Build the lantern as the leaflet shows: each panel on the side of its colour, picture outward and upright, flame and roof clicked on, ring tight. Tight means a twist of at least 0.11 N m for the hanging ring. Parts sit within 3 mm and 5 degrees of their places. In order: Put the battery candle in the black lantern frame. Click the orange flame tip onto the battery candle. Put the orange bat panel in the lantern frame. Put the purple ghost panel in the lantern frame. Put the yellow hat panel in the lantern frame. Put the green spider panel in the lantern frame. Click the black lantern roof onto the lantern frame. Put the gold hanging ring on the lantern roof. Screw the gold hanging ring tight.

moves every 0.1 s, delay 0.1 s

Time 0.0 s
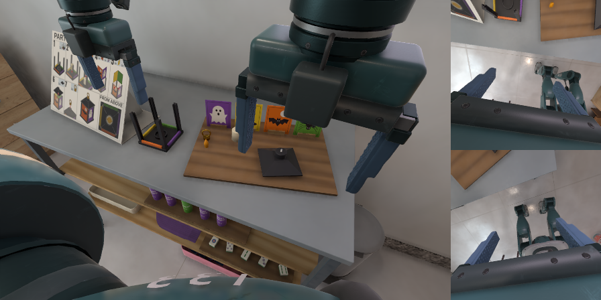C544 R520545297499600500588501452110e589500270 L449554352500600501588500453110e392505303 E528544

hold
B502498495
B507493482
B514486465
B521479449
B525474438
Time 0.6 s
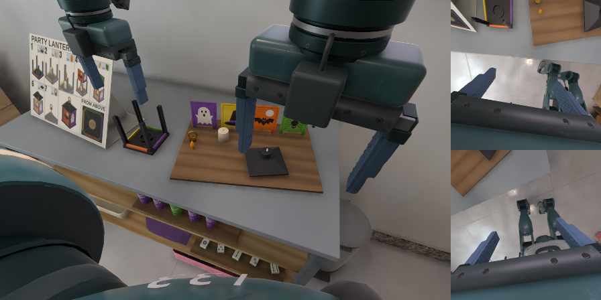C544 R520545297500600500588500452110e587500271 L449554352501600501588500452110e390505301 E528544

B527471433
B526472433
B524475439
B519480450
B514486466
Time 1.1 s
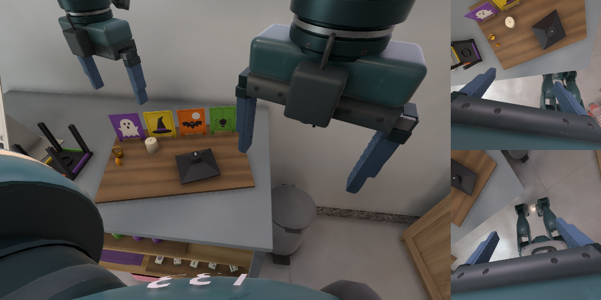C544 R520545297499600500588501452110e587500271 L449554352500600501588500453110e389505301 E528544

B506493484
hold
hold
hold
hold
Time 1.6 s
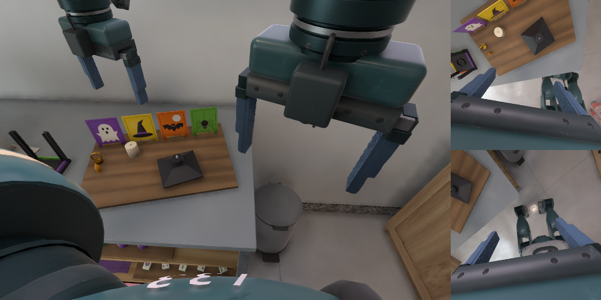C544 R520545297499600500588501452110e590500270 L449554352500600501588500453110e393505303 E528544

hold
hold
E501500
E514497
E542491
E576484
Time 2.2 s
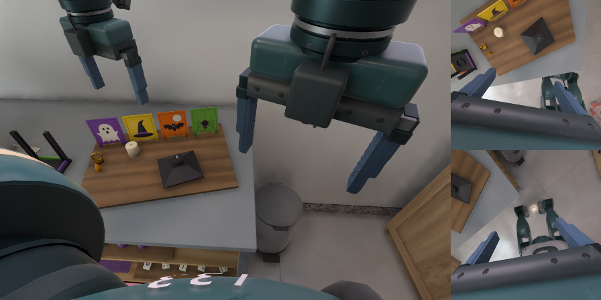C544 R520545297499600500587501451110e590500269 L450554353500600501587500452110e393505304 E529544

E602479
E612477
E600479
E570485
hold
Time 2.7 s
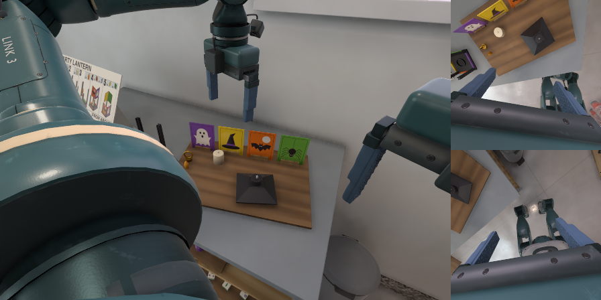C538 R547546280499600500555501417110e595502223 L510555361501600501556500417110e437506344 E556539

hold
hold
hold
hold
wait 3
L499500502500499500500
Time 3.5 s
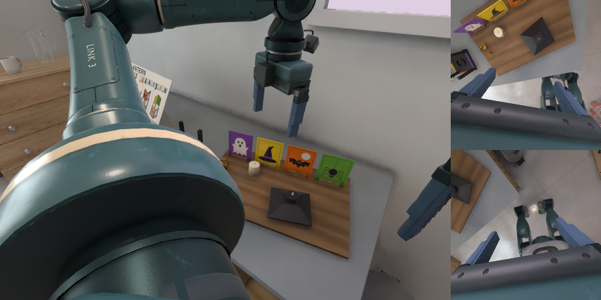C536 R552547273499600500544501410110e593502210 L527556359501600500544500410110e452507352 E564537

L497501505500498499500
L495502509500496499500e494505500
L493503512500495498500e492506499
L492503514499494498500e491507499
L491505516499493498500e490511500
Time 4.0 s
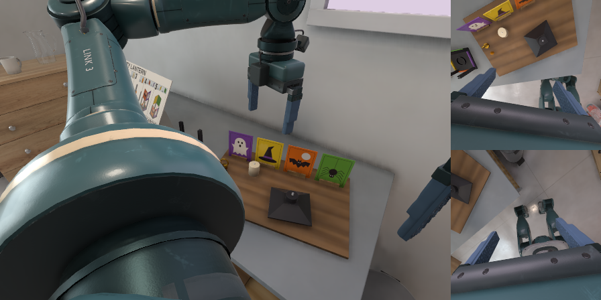C536 R552547273499600500544501410110e593502210 L524557363503600500550499413110e449509352 E564537

L490507518499492498500e490512500
L489510519498491497500e489514500
L488512518498491497500e489516500
L488514519498491498500e491518501
L490516518498492498500e493520502
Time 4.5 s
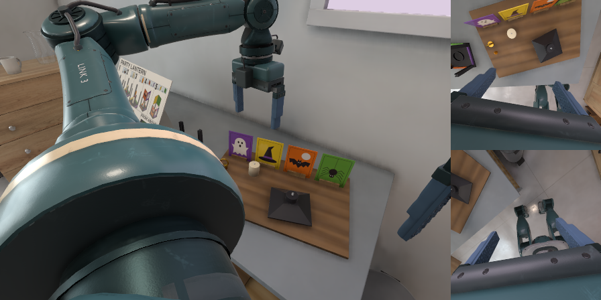C536 R552547273499600500544501410110e593502210 L519561372508600498562493422110e444516352 E564537

L492519518497492498500e495521503
L494521516497492499500e497522504
L496522515497493499500e500523505
L499523513497495500500e502521505
L501523512498496500500e505520506
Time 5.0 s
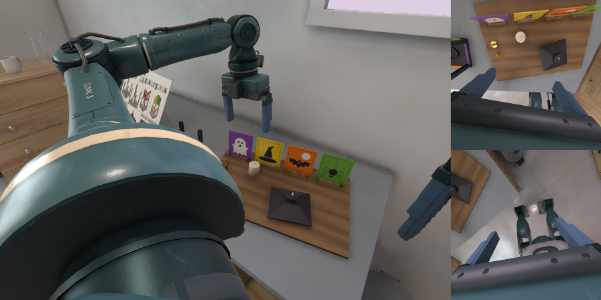C536 R552547273499600500544501410110e593502210 L515572381512599493572486432110e441527353 E564537

L504522510498496501500e507517506
L506520509499497502500e510515508
L507520509500498502500e512513508
L509517509501498502500e512511507
L509515508501499503500
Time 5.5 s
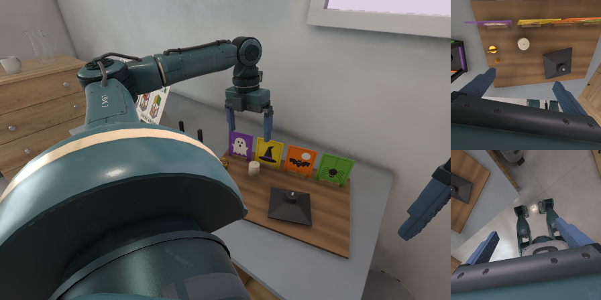C536 R552547273499600500544501410110e593502210 L518583387510599491576487436110e446536356 E564537

L510512507501500503500
L509509507502500503500e513505506
L508506508503500503500e512504505
Re500499500 L507505508504500503500e511498504
Re499500500 L507504508503500503500e510496504
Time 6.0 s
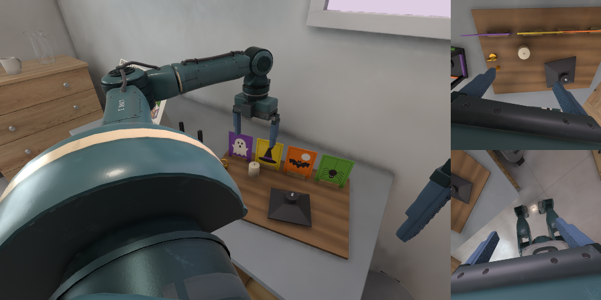C536 R552547273499600500544501410110e593502210 L523589391505600494577493436110e453541360 E564537

L507501508504500503500e510496503
L505500508504500503500e509497503
L503500506e506497502
Re500499500 L502500504501500501500e504497501
L501500502501500501500
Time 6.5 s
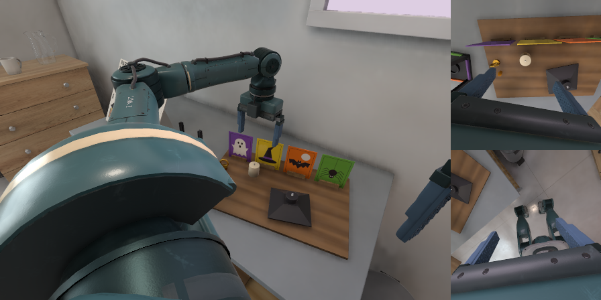C536 R552548273499600500544501410110e593502210 L525590394501600499577499436110e458540361 E564537

hold
hold
hold
R504500490 L500513500502500498460
R509500479 L500526501504500497460
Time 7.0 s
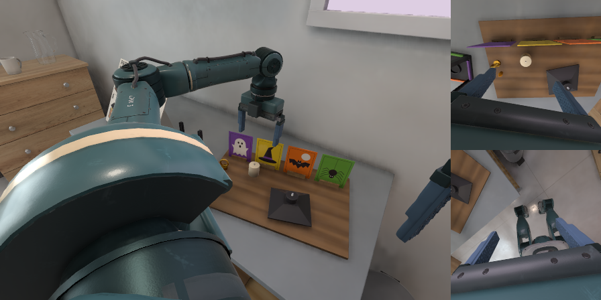C536 R553547273499600500544501410110e593502210 L526590394500600500577500436110e458539361 E564537

R515500466 L500537501506500496460
R519500458 L501540501506500495460
R521500453 L500536501505500495463
R522500451 L500526501504500496500
R522500451 L500514500
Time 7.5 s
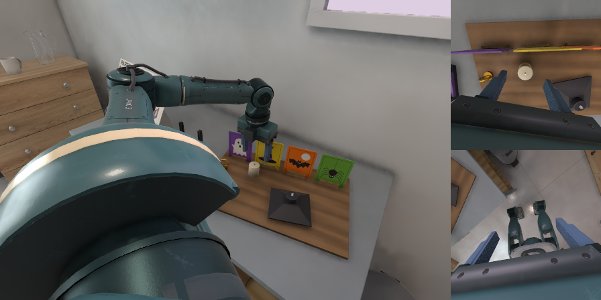C536 R561547253499600501544501410110e600505192 L526608395508599509577500436070e454541360 E564537

R522501451e501514444 L500504500501500499500
R522501451e497515443
R521500450e493517444 L500499500
R521499451e489518445
R522500451
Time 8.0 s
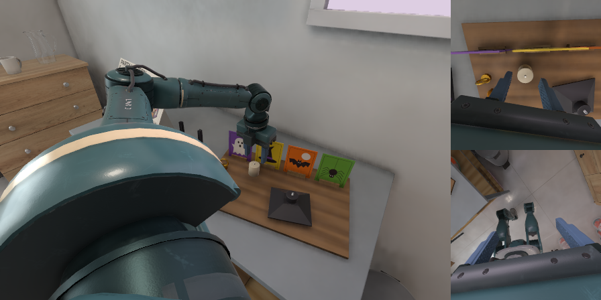C536 R573547227499600501544501410110e600513162 L526610395509599511577500436052e453541360 E564537

R522500451
R522500452
R522499452
R521499453e467513457
R517500462e468505465
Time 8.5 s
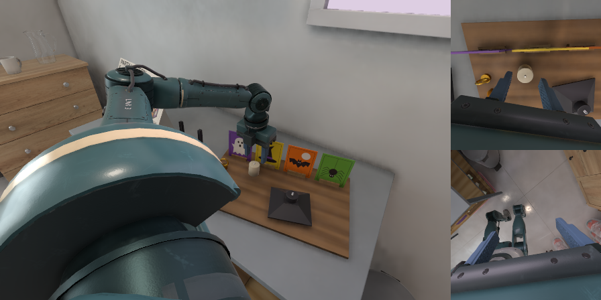C536 R584547201499600501544501410110e589525136 L526610395509599511577500436052e453541360 E564537

R513500473e475501476
R511499479e480499483
R510499479e480499484
R509500480e482500487
R509500482500500500500e483500488
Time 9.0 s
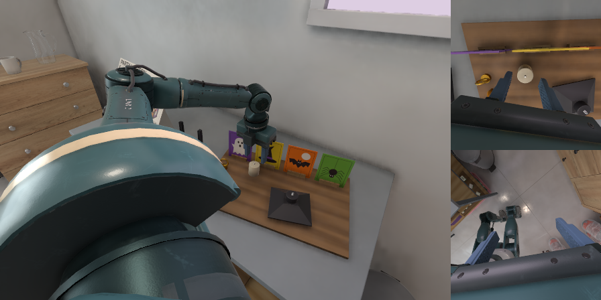C536 R591547186499600500543501410110e575526122 L526610395509599511577500436052e453541360 E564537

R509500484e484498490
R507500487e489500493
Re495500497
hold
R500500500
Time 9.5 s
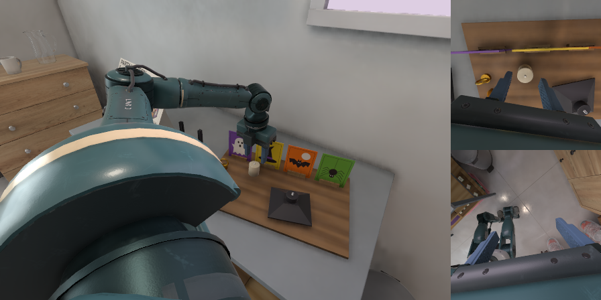C536 R594547180499600500543501410110e569526118 L526610395509599511577500436052e453541360 E564537

hold
hold
L500510500
L499519500
L499520499
L500514499
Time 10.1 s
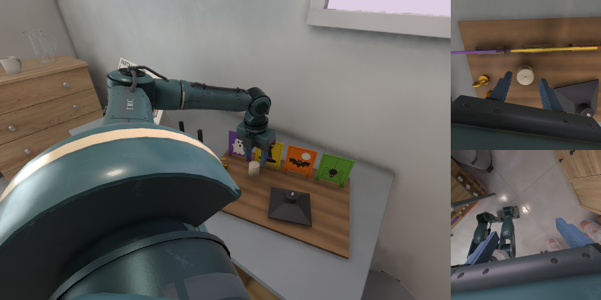C536 R594547180499600500543500410110e569526118 L526614395509599511577500436052e454541360 E564537

L501509500
L500507500
hold
hold
L500500500
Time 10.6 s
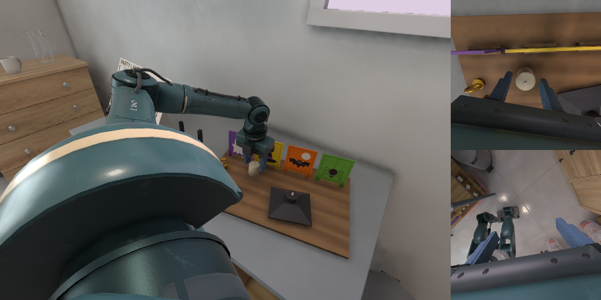C536 R594547180499600500543500410110e569526118 L526619395509599511577500436052e455542360 E564537

L500500500500500500460
L500500500500500500460
L500500500500500500460
L500500500500500500462
hold
